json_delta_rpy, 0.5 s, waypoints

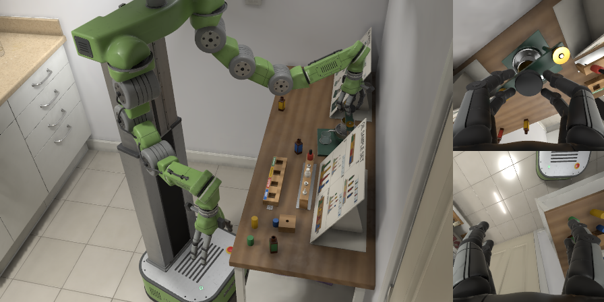R 414 -319 172, 0 0 -100, 0 100 0, 126, tips 18 -74 147, 18 74 147, -18 74 147, -18 -74 147. L 522 523 197, 0 0 -100, -23 -97 0, 46, tips 18 31 146, 18 -31 146, -18 -31 146, -18 31 147. Base. Camera 1014 -1020 1350, -45 61 -66, 83 55 -6

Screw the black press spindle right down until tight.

{"right": {"index": {"index_x": 0.0, "index_y": -0.1, "index_z": 0.0}, "middle": {"middle_x": 0.0, "middle_y": -0.1, "middle_z": 0.0}, "ring": {"ring_x": 0.0, "ring_y": 0.1, "ring_z": 0.0}}, "left": {"position": {"x": 0.8, "y": -0.1, "z": -0.5}, "rotation": {"roll": -0.1, "pitch": 0.1, "yaw": 0.1}, "grip": 0.25, "thumb": {"thumb_x": 0.0, "thumb_y": -7.2, "thumb_z": 0.0}, "index": {"index_x": 0.0, "index_y": 6.6, "index_z": 0.0}, "middle": {"middle_x": 0.0, "middle_y": 6.6, "middle_z": 0.0}, "ring": {"ring_x": 0.0, "ring_y": -7.1, "ring_z": 0.0}}, "base": {"forward": -0.1, "left": -0.1, "turn_left": 0.0}}
